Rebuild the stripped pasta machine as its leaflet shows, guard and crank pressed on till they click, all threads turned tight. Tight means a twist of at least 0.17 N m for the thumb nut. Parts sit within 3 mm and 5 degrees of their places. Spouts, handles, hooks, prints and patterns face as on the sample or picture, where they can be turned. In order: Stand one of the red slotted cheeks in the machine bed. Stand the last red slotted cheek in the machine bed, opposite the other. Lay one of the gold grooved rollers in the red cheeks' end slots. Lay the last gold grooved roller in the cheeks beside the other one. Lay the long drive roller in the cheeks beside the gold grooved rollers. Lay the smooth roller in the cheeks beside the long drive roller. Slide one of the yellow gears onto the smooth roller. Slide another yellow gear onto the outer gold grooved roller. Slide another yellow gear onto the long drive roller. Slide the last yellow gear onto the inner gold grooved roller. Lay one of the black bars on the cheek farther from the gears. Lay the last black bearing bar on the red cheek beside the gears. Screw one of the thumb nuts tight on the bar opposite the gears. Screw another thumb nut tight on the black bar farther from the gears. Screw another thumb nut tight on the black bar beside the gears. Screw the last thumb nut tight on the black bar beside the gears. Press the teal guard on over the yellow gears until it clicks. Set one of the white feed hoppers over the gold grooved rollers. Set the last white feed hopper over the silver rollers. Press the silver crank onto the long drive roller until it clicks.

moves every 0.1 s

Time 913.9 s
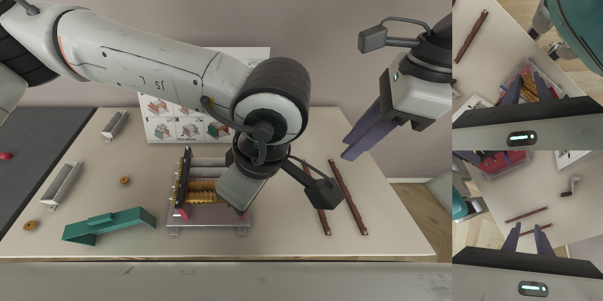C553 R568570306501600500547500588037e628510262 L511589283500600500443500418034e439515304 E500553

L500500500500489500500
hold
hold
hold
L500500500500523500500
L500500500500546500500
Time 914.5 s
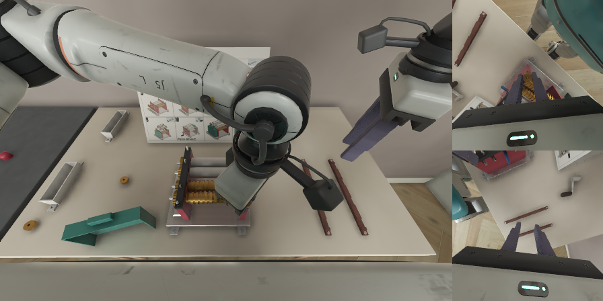C553 R568570306500600500547500588037e628510262 L511589283500600500428500431024e439515304 E500553

L500500500500555500500
L500500500500555500500
L500500499500555500500
L500500499501556500500
L499500499501556500500
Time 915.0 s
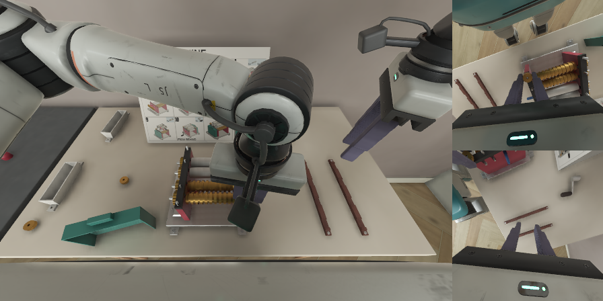C553 R568570306500600500547500588037e628510262 L511589283500600501404500528024e440520305 E500553

L499500499500555500500
L499500499499555500500
L499500500500556500500
L499500500500556500500
L499500500500555501500
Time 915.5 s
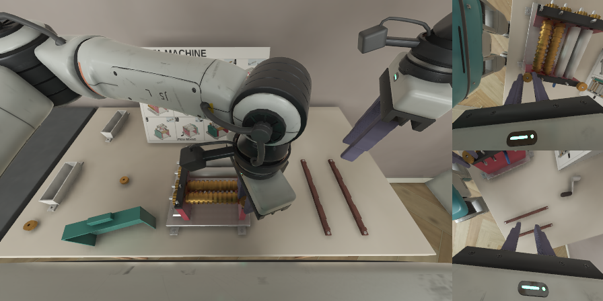C553 R568570306500600500547500588037e627510262 L511589283501600500476500597024e439524306 E500553

L498500500500555501500
L498500500500555500500
L498501500500556500500
L499501501501556500500
L499501501501555501500
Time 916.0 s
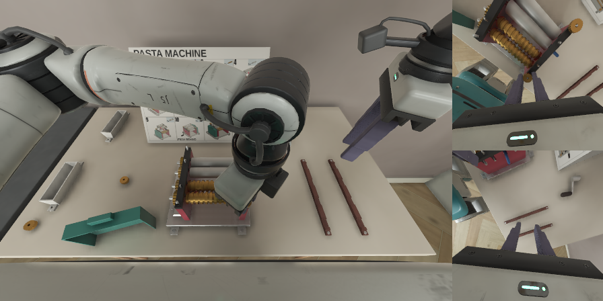C553 R568570306500600500547500588037e628510262 L511589283501600500572499569024e439527306 E500553

L499501501500555501500
L499501500500555500500
L499501500500555500500
L499501500500556500500
L499501500500556500500
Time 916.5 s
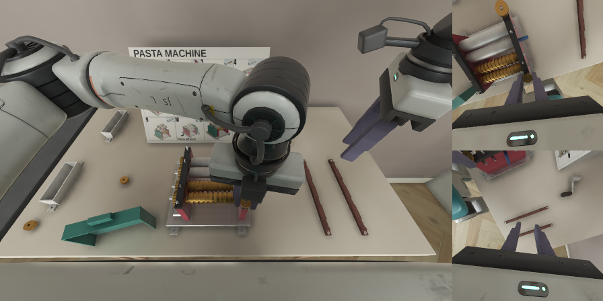C553 R568570306500600500547500588037e627510262 L511589283500600499598499482024e440530306 E500553

L499501500501555500500
L499501500501555500500
L499501500500556500500
L499501500500556500500
L499501500500555500500
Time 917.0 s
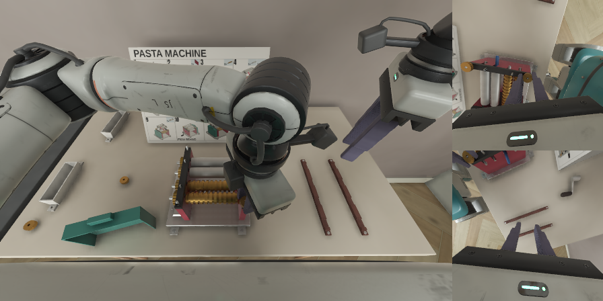C553 R568570306500600500547500588037e627510262 L511589283500600500524499403024e440532306 E500553

L499501500500551500511
L499501500500532501500
L499501500500512501500
hold
hold
hold
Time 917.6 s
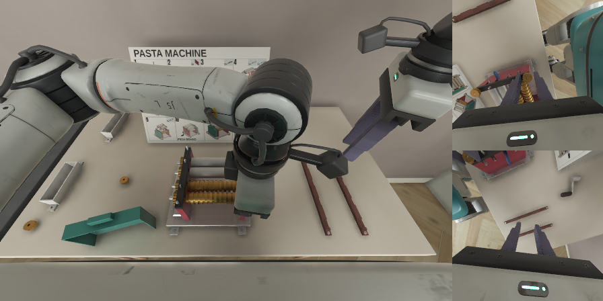C553 R568570306501600500547500588037e628510262 L511590283499600499484499401035e441533306 E500553

L500499500500476500500
L500499500500453500500
L500500500500445500500
L500500500500445500500
L500500500500445500500
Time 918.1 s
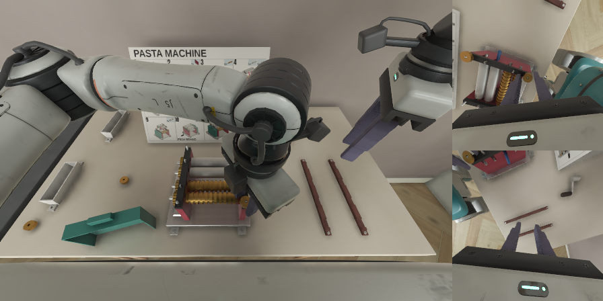C553 R568570306501600500547500588037e628510262 L511589283500600499548500412035e440531306 E500553

L500500500500445500500
L500500500500445500500
L500500500500444500500
L500500500500444500500
L500500500500445500500
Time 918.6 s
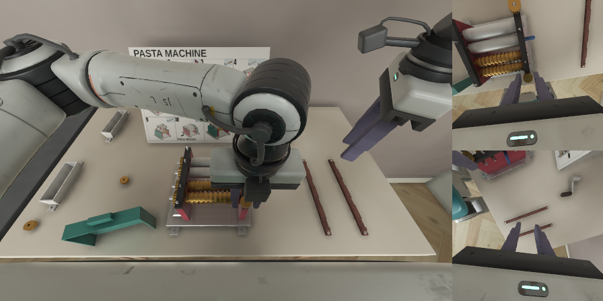C553 R568570306501600500547500588037e628510262 L511589283500600500600500509035e440529306 E500553

L500500500500445500500
L500500500500445500500
L500500500500445499500
L500500500500444499500
L500500500500444500500
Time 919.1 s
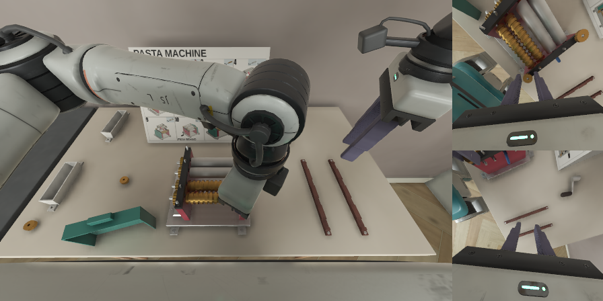C553 R568570306501600500547500588037e628510262 L511589283500600500543499590035e439527306 E500553

L500500500499445500500
L501500500499445500500
L500500500500444500500
L500500500500445500500
L500500500500445500500
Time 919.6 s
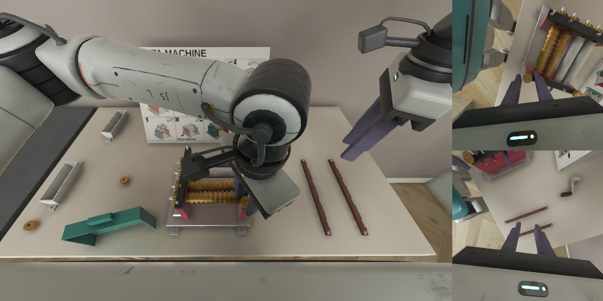C553 R568570306501600500547500588037e628510262 L511589283500600500452500588035e439524306 E500553

L500500500500444500500
L500500500500444500500
L500500500500445500500
L500500500500445500500
L500500500500445500500
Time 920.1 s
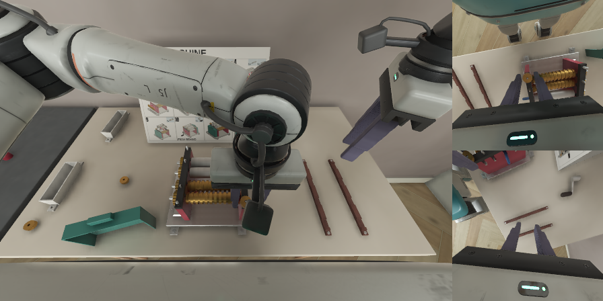C553 R568570306501600500547500588037e628510262 L511589283500600500400500492035e439520305 E500553

L500500500500445500500
L500500500500445500500e500488498
L500500500500448500465
L500500500499467500500
hold
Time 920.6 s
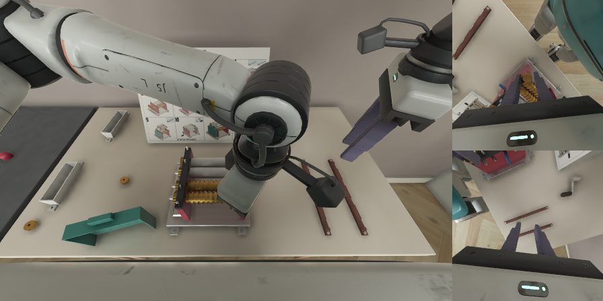C553 R568570306501600500547500588037e628510262 L511590283500600500445500417035e439516305 E500553

hold
hold
hold
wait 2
L500500500500523500500
L500500500500546500500
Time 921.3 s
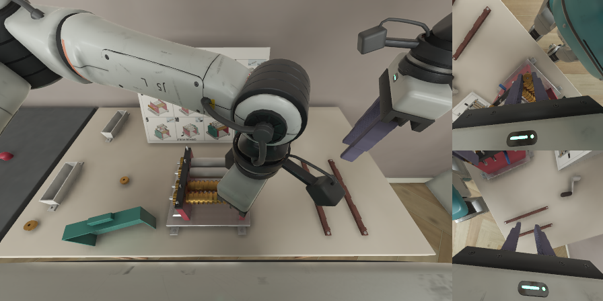C553 R568570306500600500547500588037e628510262 L511590283500600500442500418025e439516305 E500553

L500500500501555500500
L500500500501555500500
L500500500500555500500
L499500500500556500500
L499500500500556500500
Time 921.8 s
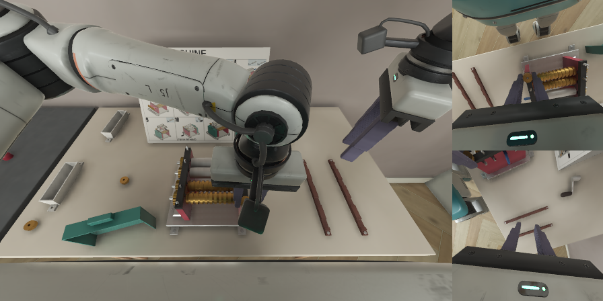C553 R568570306500600500547500588037e628510262 L511590283500600500400500507025e440521306 E500553

L499500500500555500500
L499500500500555500500
L499500500500556500500
L499500500500556500500
L499500500500555500500
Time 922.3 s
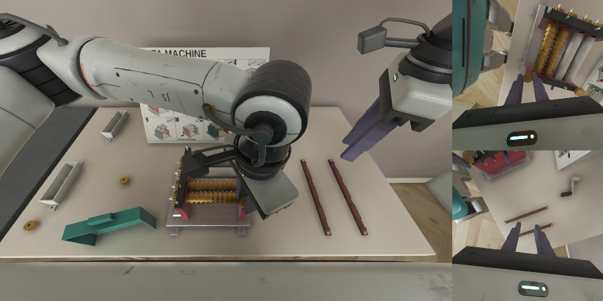C553 R568570306500600500547500588037e627510262 L511590283500600500466500594025e440525306 E500553

L499500500500555500500
L499500500500555500500
L499500500500555500500
L499499500500556500500
L499499501500556500500
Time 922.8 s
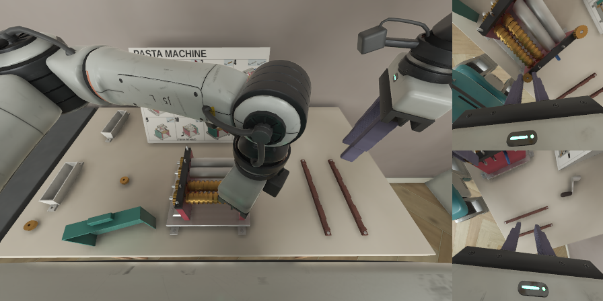C553 R568570306500600500547500588037e628510262 L511590283500600500565500576025e440528306 E500553

L499499501500555500500
L499499501500555500500
L499499501501555500500
L499499501501556500500
L499499501500556500500
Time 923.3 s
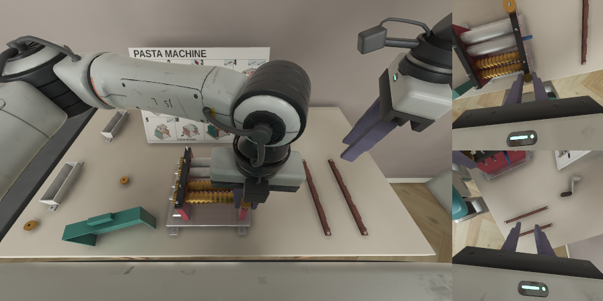C553 R568570306500600500547500588037e627510262 L511590283500600500598500482025e440530306 E500553

L499499501500555500500
L499499501500555500500
L500499501500555500500
L500499501500555499500
L500499501500556499500
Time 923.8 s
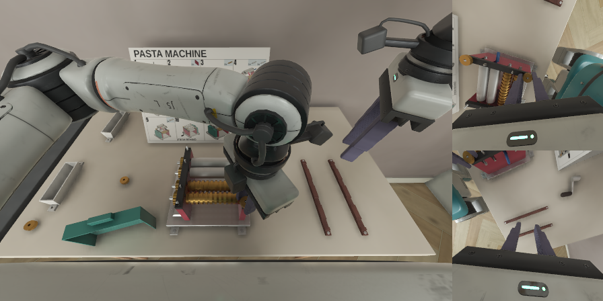C553 R568570306500600500547500588037e628510262 L511590283500600499534499406025e440532306 E500553

L500499500500552500510
L500499500500532500500
hold
hold
L500499500500500500500
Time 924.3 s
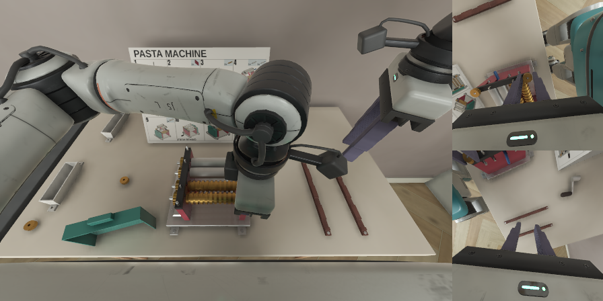C553 R568570306500600500547500588037e628510262 L511590283500600499485499401028e441533306 E500553

hold
hold
hold
L500500500500476500500
L500500500500452500500
L500500500500444500500
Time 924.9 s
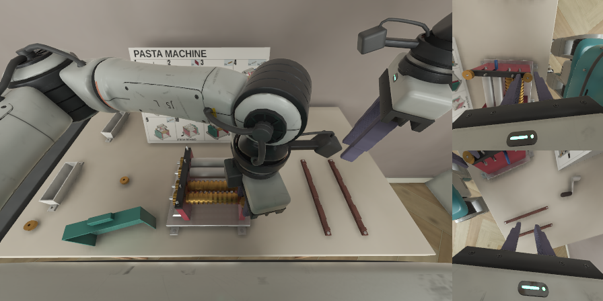C553 R568570306501600500547500588037e628510262 L511590283500600500530500405035e440532306 E500553

L500500500500443500500
L500500500500443500500
L500500500500443500500
L500500500500443500500
L500500500500443500500
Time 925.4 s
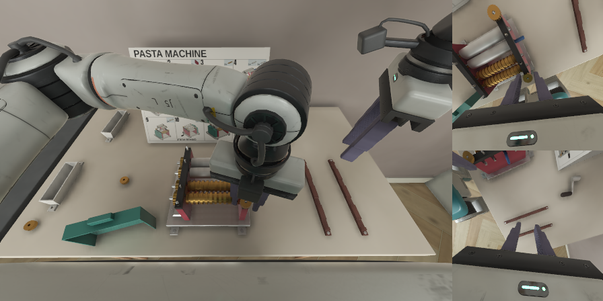C553 R568570306500600500547500588037e628510262 L511590283500600500598500481035e440530306 E500553

L500500500500443500500
L500500500500443499500
L500500500500443499500
L500500500499443500500
L500500500499443500500
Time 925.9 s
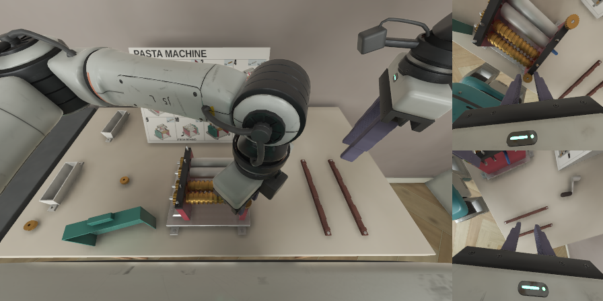C553 R568570306501600500547500588037e628510262 L511590283500600500563500578035e440528306 E500553

L500500500500443500500
L500500500500443500500
L500500500500443500500
L500500500500443500500
L500500500500443500500
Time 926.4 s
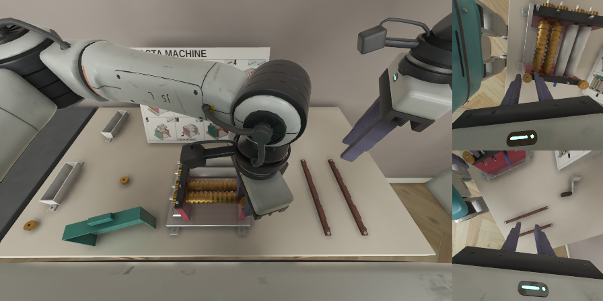C553 R568570306501600500547500588037e628510262 L511590283500600500461500592035e440525306 E500553

L500500500500443500500
L500500500500443500500
L500500500500443500500
L500500500500446500465
L500500500500466500500
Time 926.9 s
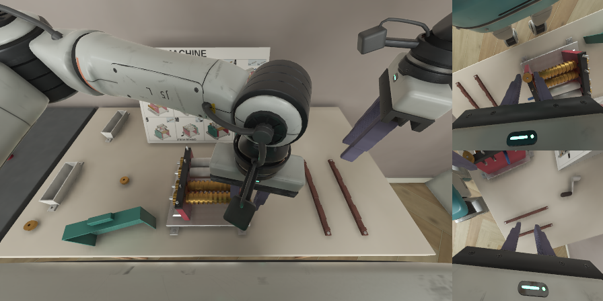C553 R568570306501600500547500588037e628510262 L511590283500600500401500516035e440522306 E500553

hold
hold
L499500500500500500500
hold
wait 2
L499500500500522500500
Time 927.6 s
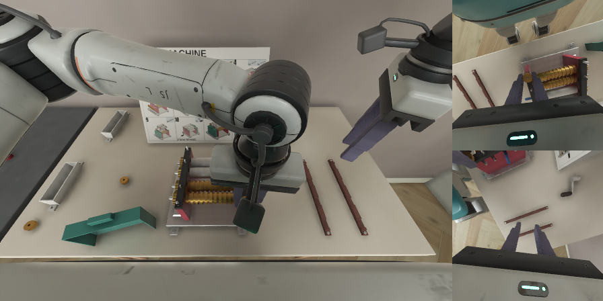C553 R568570306500600500547500588037e627510262 L511590283500600500401500511024e439522306 E500553

L499500500500544500500
L499500500500553500500
L499500500500554500500
L499500500500553500500
L499500500500553500500
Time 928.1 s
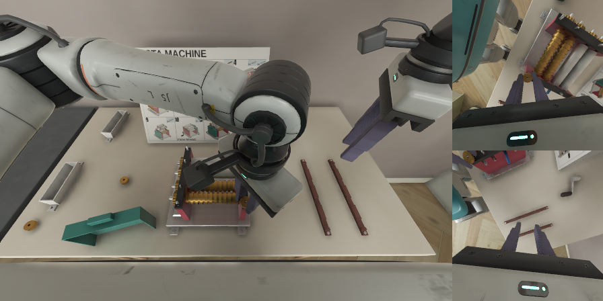C553 R568570306500600500547500588037e627510262 L511590283500600500448500586024e439525306 E500553

L499500500500554500500
L499499500501554500500
L499499500501553500500
L499499500500553500500
L499499500500553500500
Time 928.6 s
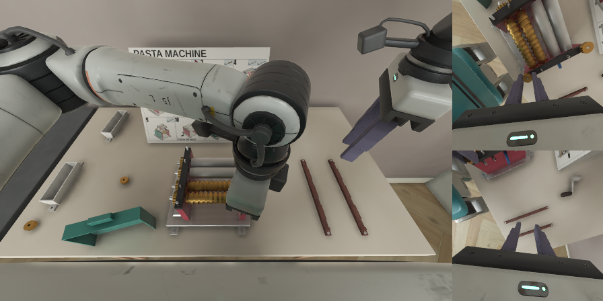C553 R568570306500600500547500588037e628510262 L511590283500600500534500594024e440528306 E500553

L499499500500553500500
L499499500500553500500
L499499500500553500500
L499499501500553500500
L499499501500552500500
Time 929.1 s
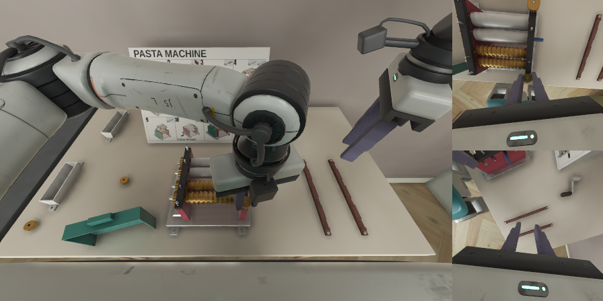C553 R568570306500600500547500588037e627510262 L511590283500600499599500513024e440530306 E500553

L499499501500546500500
L499499501501539500500
L499499500500535500500
L499499500500532500500
L499499500500521500500
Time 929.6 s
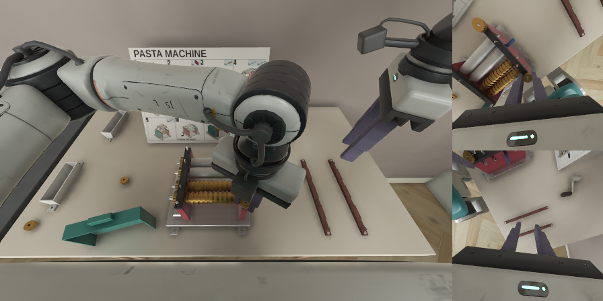C553 R568570306500600500547500588037e627510262 L511590283500600499582500443024e440531306 E500553

hold
hold
hold
L499499500500514500500
L499499500500527500500
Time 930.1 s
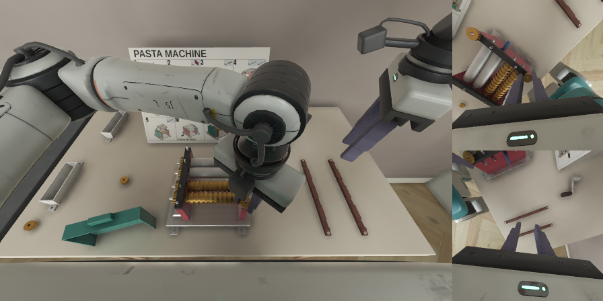C553 R568570306500600500547500588037e627510262 L511590283500600499573500431024e440532306 E500553

L499499500500532500500
L499499500500530500500
L499499500500519500500
L499499500500508500500
hold
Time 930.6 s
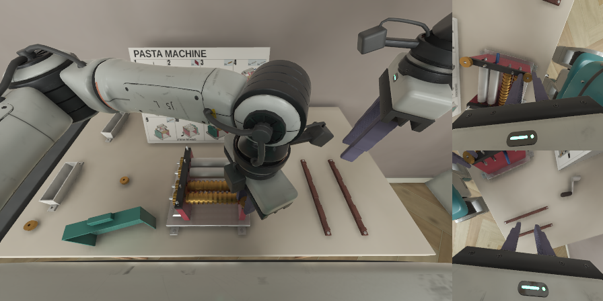C553 R568570306500600500547500588037e628510262 L511590283500600499541500409024e440532306 E500553

hold
L499499500500501500511
hold
hold
hold
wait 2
